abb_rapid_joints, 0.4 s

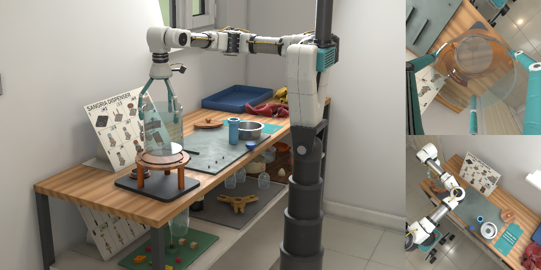R joints 89 8 -80 95 89 -100 -13, 529 117 285, 0 0 -100, -18 98 0, 142, tips 0 -77 200, 67 40 201, -67 39 201. Torso joints 452. Base. Camera -502 1692 846, 45 -83 -32, -88 -48 -1
MoveAbsJ [88.9,8.3,-80.2,95.4,89.4,-99.8,-13.3], vmax, fine, tool0;
g_MoveTo 142.4;
Set_thumb [0.0,-77.0,200.2];
Set_index [67.4,40.5,200.7];
Set_middle [-66.5,39.0,200.8];
Set_torso [452.4];
Set_base [0.0,0.0,0.0];

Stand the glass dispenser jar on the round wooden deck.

MoveAbsJ [89.5,6.8,-80.3,94.9,89.6,-99.5,-17.4], vmax, fine, tool0;
g_MoveTo 127.4;
Set_thumb [0.0,-48.6,202.3];
Set_index [25.6,15.2,200.7];
Set_middle [-26.3,15.0,201.2];
Set_torso [451.6];
Set_base [0.0,-0.1,0.0];
